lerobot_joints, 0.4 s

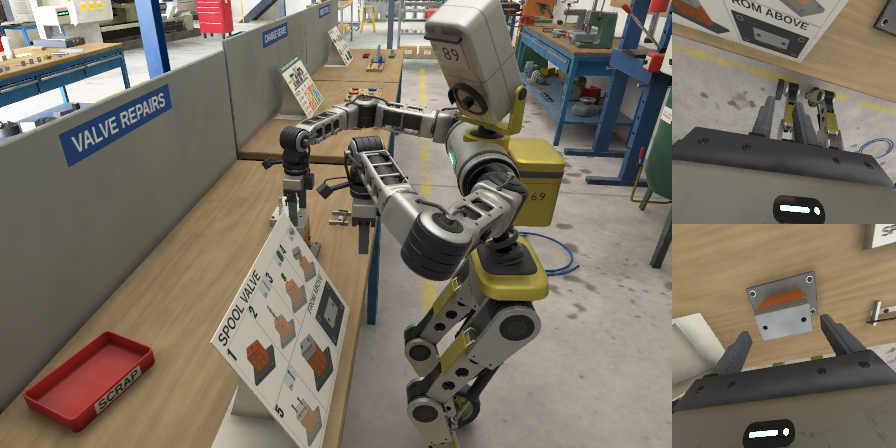R joints 97 16 -96 77 -83 88 -116, 501 -46 151, 0 0 -100, -6 -100 0, 96. L joints 106 63 -87 132 107 -98 70, 312 215 217, 0 0 -100, 0 -100 0, 26. Torso joints 403. Base. Camera 287 1079 742, 9 -87 -48, -100 -9 -1
{"right_j1.pos": 96.5, "right_j2.pos": 16.0, "right_j3.pos": -95.6, "right_j4.pos": 76.6, "right_j5.pos": -83.2, "right_j6.pos": 87.8, "right_j7.pos": -116.3, "right_grip.pos": 87, "left_j1.pos": 105.7, "left_j2.pos": 62.6, "left_j3.pos": -86.6, "left_j4.pos": 131.8, "left_j5.pos": 106.9, "left_j6.pos": -97.9, "left_j7.pos": 70.4, "left_grip.pos": 23, "t1.pos": 403.2, "forward.pos": 0.0, "left.pos": 0.0, "turn_left.pos": 0.0}

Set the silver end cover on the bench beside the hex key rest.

{"right_j1.pos": 94.9, "right_j2.pos": 16.0, "right_j3.pos": -96.4, "right_j4.pos": 76.3, "right_j5.pos": -84.4, "right_j6.pos": 86.3, "right_j7.pos": -116.6, "right_grip.pos": 84, "left_j1.pos": 105.6, "left_j2.pos": 62.6, "left_j3.pos": -86.6, "left_j4.pos": 131.8, "left_j5.pos": 106.9, "left_j6.pos": -97.9, "left_j7.pos": 70.4, "left_grip.pos": 23, "t1.pos": 403.2, "forward.pos": -0.1, "left.pos": 0.0, "turn_left.pos": 0.0}
